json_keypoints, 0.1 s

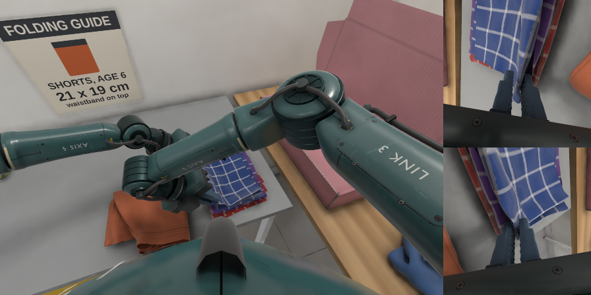R 372 23 830, 20 -59 -78, 24 -74 62, 9. L 489 71 829, 20 -58 -79, -25 74 -62, 12. Base. Head 0 48. Camera 108 0 1317, 67 0 -74, 0 -100 0
{"right": {"points": [348.3, 94.0, 923.5, 369.0, 34.0, 820.6, 376.0, 12.7, 838.4]}, "left": {"points": [464.8, 140.5, 923.2, 485.3, 82.6, 818.9, 493.4, 58.7, 838.7]}, "base": [0.0, 0.0, 0.000], "head": [-0.001, 0.837]}

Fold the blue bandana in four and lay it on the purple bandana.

{"right": {"points": [348.5, 94.0, 923.5, 367.9, 37.3, 817.9, 377.1, 9.2, 841.5]}, "left": {"points": [464.8, 140.6, 923.3, 484.7, 84.8, 817.2, 494.3, 56.6, 840.6]}}
